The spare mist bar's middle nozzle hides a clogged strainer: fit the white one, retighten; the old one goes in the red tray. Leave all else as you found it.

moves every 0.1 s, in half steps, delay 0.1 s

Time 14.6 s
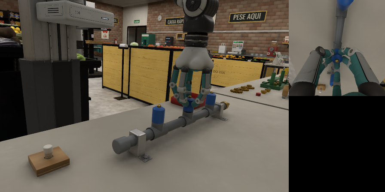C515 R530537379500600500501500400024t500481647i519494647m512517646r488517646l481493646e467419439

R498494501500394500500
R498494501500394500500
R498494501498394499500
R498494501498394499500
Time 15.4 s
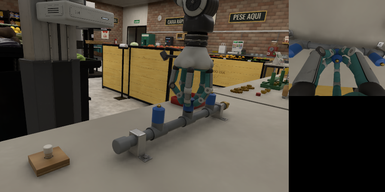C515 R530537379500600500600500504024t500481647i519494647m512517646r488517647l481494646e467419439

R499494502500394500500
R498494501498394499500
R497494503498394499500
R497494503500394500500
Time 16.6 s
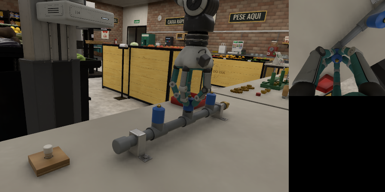C515 R530536379500600499444500583024t500480647i519493647m513516646r488516646l481494646e467419439

hold
hold
R497496503t500511495i485505492m493487493r508488493l513506493
R498498501t500503499i496501499m498497499r502497499l503501499
Rt500499500i501500500m500501500r499500500l499500500
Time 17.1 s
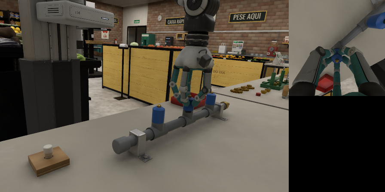C515 R530536379500600500444500583025t500480647i520493647m513517646r488517646l480494647e467419439

Rr500500499
Rt500499499i500500499m501500499r500500499l500500499
R498500501500508500500i500500499m501500499r500501499l500500499
R498498501500544500500t500497500i503499500m502502500r498503500l497499500
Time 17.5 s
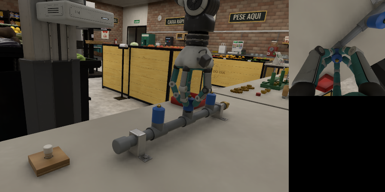C515 R530536379500600500445500583029t500478647i521493647m514518647r487518647l479493647e467420439

R498498501500584500500t500492500i507498500m504506500r495506500l492498500
R498498501500602500500i507498499r496505500l494498500
R498498501500604500500t500496499i504499499m502503500r498502500l497499500
R498496501500604500500t500500499i501500500m500501500
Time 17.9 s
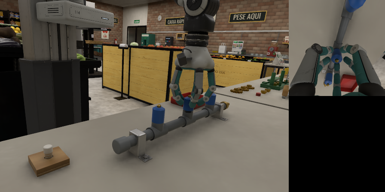C515 R530536379500600500503500600042t500471647i527491647m517523646r483523646l473491646e467420439

R498496501498606499500t500501500
R498498501498606499500
R499498502500606500500
R500496500500606500500
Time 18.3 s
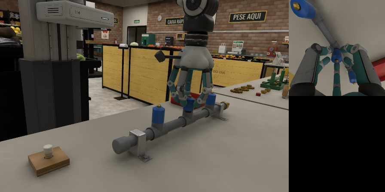C515 R530536379500600500573500568041t500471647i528491647m517523646r483523646l473491646e467419439

R498498499500604500500
R498498501500604500500
R498498501501606498500
R498496501501606498500
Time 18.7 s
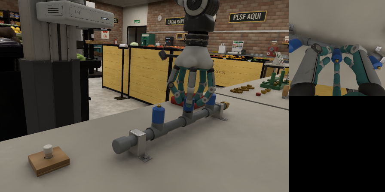C515 R530536379500600500600500495041t500471647i527491647m517523646r483523646l473491646e467419439

R498496501500604500500
R498498499500604500500
R498498499500606500500
R498498501500606500500
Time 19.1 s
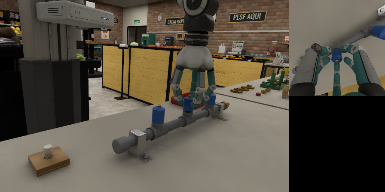C515 R530536379500600500566500425041t500471647i527491647m517523646r483523646l473491646e467419439

R498498501500606500500
R498498501500604500500
R498498501500604500500
R498498501500606500500
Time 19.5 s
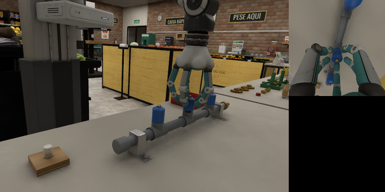C515 R530536379499600500493500400041t500471647i527491647m517523646r483523646l473491646e467419439

R498498501501606498500
R498498501498606499500
R498496499498604499500
R500496500500604500500
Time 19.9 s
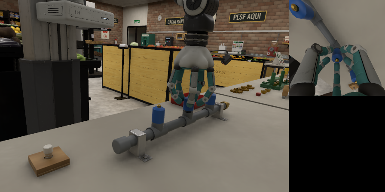C515 R530536379500600500423500436041t500471647i527491647m517523646r483523646l473491646e467419439

R498496501500606500500
R498498501500606500500
R499498502500604500500
R498498501500604500500
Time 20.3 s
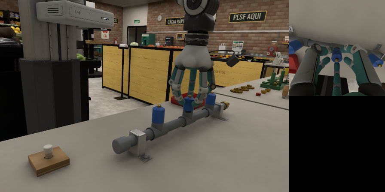C515 R530536379500600500400500510041t500471647i527491647m517523646r483523646l473491646e467419439

R498498501500578500500
R498498499498536499500
hold
hold
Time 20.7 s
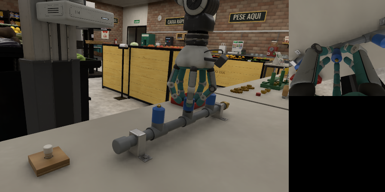C515 R530536379500600500415500553041t500471647i527491647m517523646r483523646l473491646e467419439

Rt500501500i499500500
R498498501t500504500i496502500m498497500r502497500l503501500
R498500501t500505500i495502500l505501500
Rt500505500i495502500m497496500r503496500l505501500
Rt500505500i494502500m497496500r503496500l505502500
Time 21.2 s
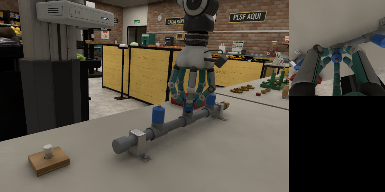C515 R530536379500600500415500552035t500476647i524492647m515521646r485521646l476492647e467419439

Rt500505500i494502500m497496500r503496500l505502500
R498498501500492500500t500501500i494502500m497496500r503496500l505502500
R498498501500456500500i499500499m497496500r500500499l501500500
R498498501502416501500t500505497i493502496m498496497r503496497l506502497
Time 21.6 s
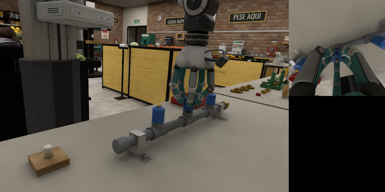C515 R530536379500600500411500546028t500478647i521494648m512518647r487518647l479493648e467419439

R498498501502398501500t500512494i485504491m494490493r508490493l513505492
R499498502500396500500t500517492i478506488m489484489r512484490l520508488
R498496501501394498500t500516492i477506487m489483489r512483489l521508487
R498496501501394498500
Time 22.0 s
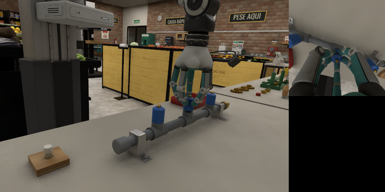C515 R530536379500600500404500473025t500480646i520495647m512517646r488517646l481493646e467420439

R498496501500396500500i477505487m489483489l520508488
R498496501500394500500
R498496501500394500500
R498496501500394500500
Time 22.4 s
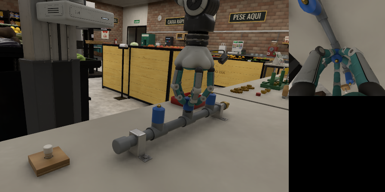C515 R530536379500600500452500412024t500480646i519495647m511517646r488517646l481493646e467419439

R498496501500394500500
R498496501500396500500
R498494501500396500500
R498494501500394500500
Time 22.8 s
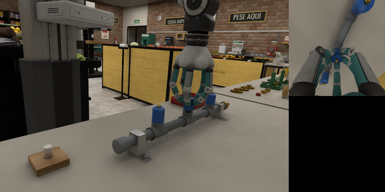C515 R530536379500600500529500404024t500480646i519495647m511517646r488517646l481493646e467419439

R498494501500394500500i477504487m490482489l520509488
R498494501500394500500
R498494501500394500500
R498494499500394500500
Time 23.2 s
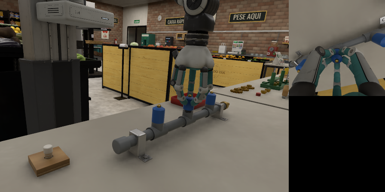C515 R530536379500600500589500454024t500480646i519495647m512517646r488517646l481494646e467419439

R498494501500394500500
R498494501500396500500
R499494502500396500500
R499494502500394500500
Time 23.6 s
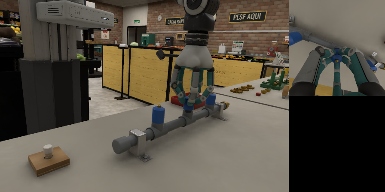C515 R530536379500600500595500531024t500480646i519495647m512516646r488517646l481494646e467419439

R498494501500394500500
R498494501501394498500
R498494501501394498500i477503487r510482489
R499494502500394500500
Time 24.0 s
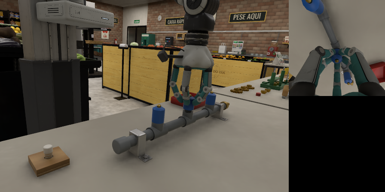C515 R530536379500600500544500590024t500480646i519494647m512516646r488517646l481494646e467419439

R499494502498394499500
R499494502500396500500
R498492501500396500500
R498494501500422500500
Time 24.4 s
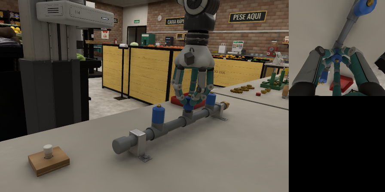C515 R530536379499600500467500594024t500480647i519494647m512516646r488517646l481493646e467419439

R498494501500464500500
hold
hold
R499496502t500511494i484503491m493488492r507488493l515507491
R499498502t500503498i495501498m498496498r502496498l504502498
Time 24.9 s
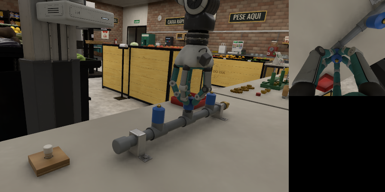C515 R530536379499600500444500583024t500480647i519494647m512516646r488517646l481493646e467419439

Rt500499500i500499500m500501500r499500500l499500500
Ri500499500r499500500
Rt500499500i500500499m500500499r499500500l499500500
R498498501500508500500i500500499m500500499r499500500
R498498501500544500500t500497499i502499499m502502499r498502499l497499499
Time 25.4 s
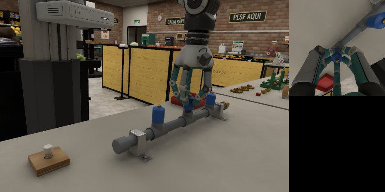C515 R530535379500600500444500583029t500478647i521493647m513518646r487519646l479493647e467419439

R498498501500584500500t500494499i507497499m504506500r495506499l494498499
R498498501500602500500t500495500i506498500r496505500l495498500
R498498501500604500500i504499500m502503501r498503501
R498498501500604500500r500500501
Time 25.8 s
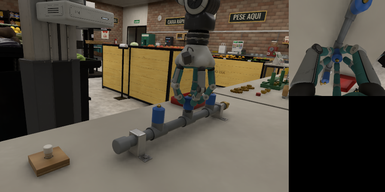C515 R530535379500600500493500600039t500473646i526491646m516522646r483523646l474491646e467419439

R498496501500606500500t500499500
R498496501500606500500
R498496501498604499500
R498498501498578499500
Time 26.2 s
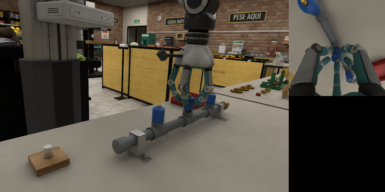C515 R530535379500600500566500575041t500472646i527491646m517523647r483523647l474491646e467419439

R499496502500536500500
hold
R498498499
hold
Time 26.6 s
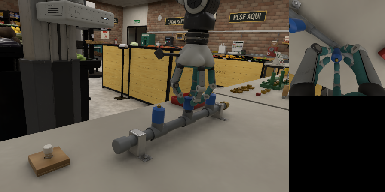C515 R530535379500600500588500547041t500471646i527491646m517523647r483523646l473491646e467418439

Rt500503500i497501500m498497500r502497500l503501500
R498500501t500505500i496501500m497496500r503496500l504502500
R498502501i496501500m497496500r503496500l504502500
Rt500505500i495501500m497496500r503496500l505502500
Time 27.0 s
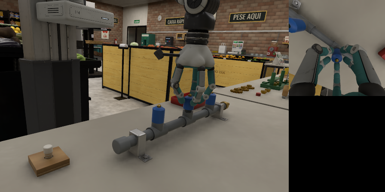C515 R530535379500600500588500547036t500474646i525492646m515521647r485521647l475492647e467419439

R498498499t500505500i496501500m497496500r503496500l505502500
Rt500505500i495501500m497496500r503496500l505502500
R498498501500472500500t500499500i495502500m500499500r500500499l501500500
R498498501500430500500t500504498i495502498m496494497r504494497l506502497
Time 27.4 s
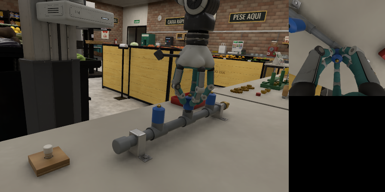C515 R530536379500600500588500547028t500478647i521493647m513518647r487518648l480494647e467419439

R498498501500404500500t500510495i487504493m492488492r509487492l514505492
R498496501500396500500t500515492i482505488m488483488r513483488l520507488
R498494501500394500500t500515491i480505487m488482487r514482487l521508487
R498494501500394500500t500515492i481505488m489483488
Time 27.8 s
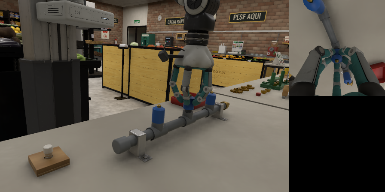C515 R530536379500600500543500591025t500480646i520494646m511517646r487517647l481493647e467419439

R498492501501394498500i481504489
R498492501501394498500l520509488
R498492499500408500500
R498492501500448500500
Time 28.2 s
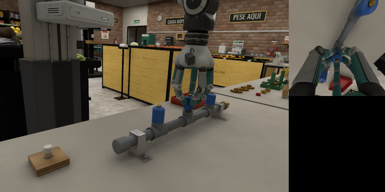C515 R530536379500600500465500594024t500480646i519494646m511517646r488517646l481493646e467418439

R498496501500484500500
Rt500514493i482504490m489484490r512483489l519508489
Rt500510495i487502493m492488493r509487492l514507492
R499492502
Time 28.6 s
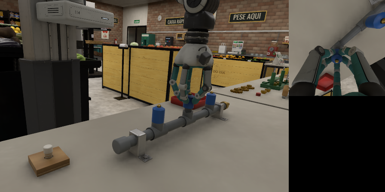C515 R530535379500600500444500583024t500480646i519494646m512516646r488517646l481494646e467418439

R499476502i486502493
R495462505
R483462516
R468476533500498500500
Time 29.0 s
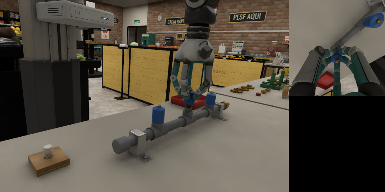C515 R530531379500600500444500583025t500480646i520493646m512516646r488517646l481494646e466415439

R450508555
R438542566
R439574562
R454588548
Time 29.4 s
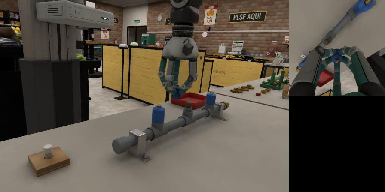C515 R520532389500600500443500582025t500480646i520493646m512516646r488517646l481494646e464402442

R474584528
R489568511m490489492r508487492l514506492
R495544503
R498524501
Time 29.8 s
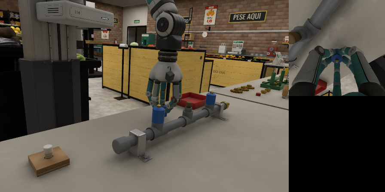C515 R514550396500600500443500582025t500480646i520493646m512516646r488517646l481494646e466409441

hold
hold
R498498499
hold
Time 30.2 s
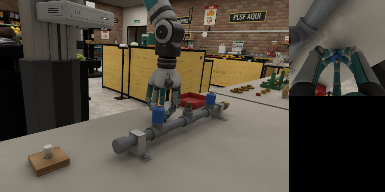C515 R514554396500600500443500582025t500480646i520493646m512516646r488517646l481494646e466412440

hold
R499500502t500509496i487502494m491490494r507488494l513505493
Rt500504498i494501497m496495497r503495497l506502497
Rt500499500i500500501m501500500r500501500l500501500
Ri501500500l499500500
Rm500501500r500501500
Rt500499500i500499500r499500500l499500500
Rt500498500i501499500m501502500r499501500l498500500
R498498499t500494500i505498500m503505500r496505500l494498500
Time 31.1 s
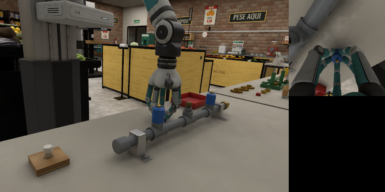C515 R514554396500600500443500582029t500478647i522493647m513518647r487519647l479493647e466412440

R498480499t500494500i507498500m504505500l494498500
R498458499i505498500
R501430498i502499500
R506414491
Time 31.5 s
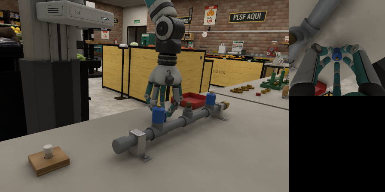C515 R514550396500600500443500582040t500471647i527491647m517523647r484523647l473491647e466409441

R524410473
R541420455
R554440440
R557462437
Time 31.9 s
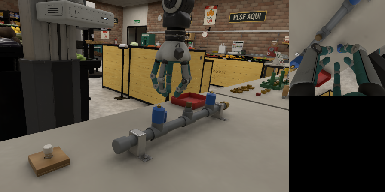C515 R519532391500600500443500582042t500471647i528491647m517523647r483524647l473491647e464401443

R545488448
R530506467
R512514485
R504512495
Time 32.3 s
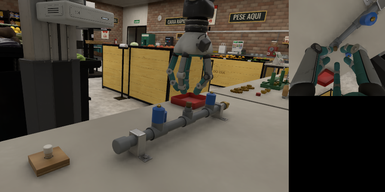C515 R529528380499600501443499582042t500471647i528491647m517523647r483524647l473491647e466412440

R498506499
hold
hold
hold
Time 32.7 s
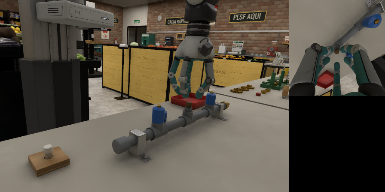C515 R530530379500600500443500582042t500471647i528491647m517523647r483524647l473491647e466415439

hold
R499512502t500504500i497501500m498497500r502497500l504501500
R499526502t500505500i495502500m497496500r503495500l505502500
R498532501t500505500m497496500l505502500
R498528501t500505500i495502500m497496500r503495500l506502500
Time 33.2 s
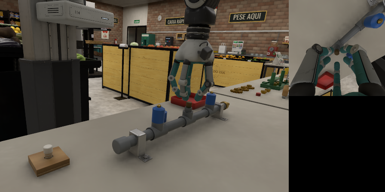C515 R530533379500600500443500582037t500474647i525491647m516521647r485521647l475492647e467417439

R498520499t500505500i495502500m497496500r503495500l506502500
R498512501t500505500i495502500m497496500r503495500l506502500
R498506501t500505500i495502500m496495500r504495500l506502500
Rt500505500i494502500m496495500r504495500l506502500
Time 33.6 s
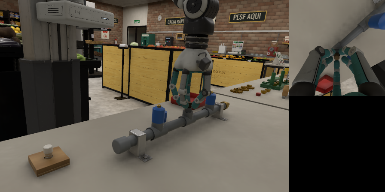C515 R530538379500600500443500582024t500480647i520494647m512517647r488516647l482494647e467421439

Rt500505500i494502500m496495500r504495500l506502500
Rt500505500i494502499m496495499r504495499l506502499
Rt500502500i498500499m499498499r502498499l503501499
Rt500504497i493502495m495494495r505493495l508503495
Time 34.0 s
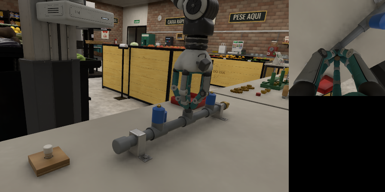C515 R530538379500600500443500582013t500485647i515495648m509512648r491511648l487496648e467421439

Rt500508494i487504492m492489492r508489491l514504491
R498494499t500511493i484506490m490486490r510486490l517505489
R498480499l516505490
R499464502m490487491r509487491
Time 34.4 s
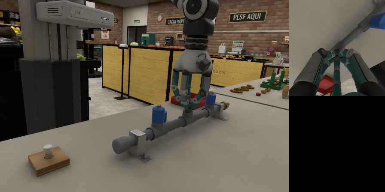C515 R530538379500600500443500582011t500486646i514495647m509511647r493510647l488496647e467421439

R500456508
R502454521500498500500
R513462551500492500500
R525472584500488500500
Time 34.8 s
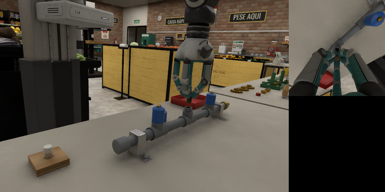C515 R530530381500600500443500582011t500486646i514495646m508511647r493510647l488496647e467413440

R531484606500484500500
R533492615500480500500
R534502617502478501500
R534508617502480501500
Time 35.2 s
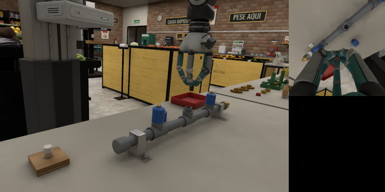C515 R537526402500600500434500575011t500486646i514495646m508511647r493510647l488496647e471402450

R532514617500480500500
R532520617500478500500
R533528613502478501500
R531538608502480501500
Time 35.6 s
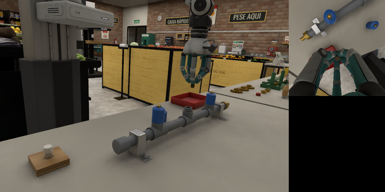C515 R545530428500600499422500563011t500486646i514495646m508511647r493510647l488496647e477399462

R527550597501482498500
R521562582501484498500
R513564551501490498500
R504560522
